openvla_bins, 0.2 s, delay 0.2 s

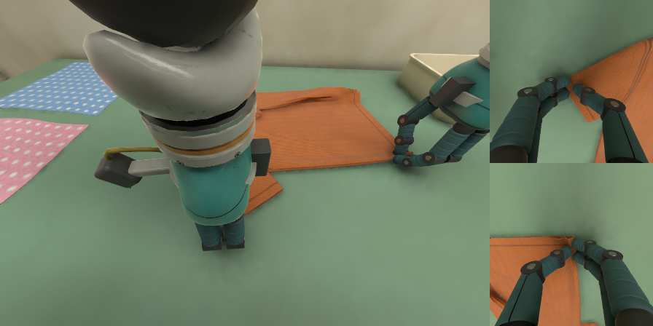R 278 -18 306, -1 58 82, 8 81 -58, 0, tips 0 -7 146, 12 8 147, -12 8 147. L -24 67 232, 0 59 81, -6 -81 59, 3, tips 0 10 145, 12 -10 146, -12 -10 146. Base. Head 0 49. Camera 235, 0 -66 -75

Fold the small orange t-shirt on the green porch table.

128 127 129 128 128 128 1 128 126 127 128 126 128 128 126 128 127 127 130 128 128 128 0 128 125 128 128 131 128 128 131 128 128 128 128 128 128
